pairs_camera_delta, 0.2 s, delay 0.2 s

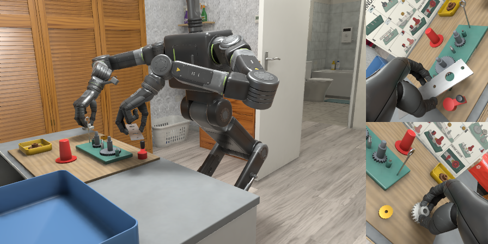R -391 6 1224, 3 97 23, -58 21 -79, 13, tips 15 34 124, 24 62 125, 6 62 125, -10 40 59, -21 40 53. L -160 24 969, 3 97 24, 97 -8 24, 32, tips 16 -24 124, 23 -71 125, 6 -71 125, -10 -43 56, -22 -42 51. Base. Camera 361, -3 -97 -24

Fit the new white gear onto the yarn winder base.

R: position x=+79 y=-29 z=-37 rotation rx=+0.1 ry=-12.4 rz=-3.0 grip=-13 thumb thumb_x=+1 thumb_y=+16 thumb_z=-6 index index_x=-1 index_y=-8 index_z=-3 middle middle_x=+1 middle_y=-8 middle_z=-4 ring ring_x=-1 ring_y=+2 ring_z=-2 little little_x=+0 little_y=+1 little_z=-1 | L: position x=+0 y=+0 z=+0 rotation rx=+0.0 ry=+0.0 rz=+0.0 grip=-14 thumb thumb_x=+2 thumb_y=-28 thumb_z=-10 index index_x=-1 index_y=+15 index_z=-3 middle middle_x=+0 middle_y=+13 middle_z=-4 ring ring_x=+0 ring_y=+0 ring_z=+0 little little_x=+1 little_y=+0 little_z=+0 | base forward=+0 left=+0 turn_left=+0.0
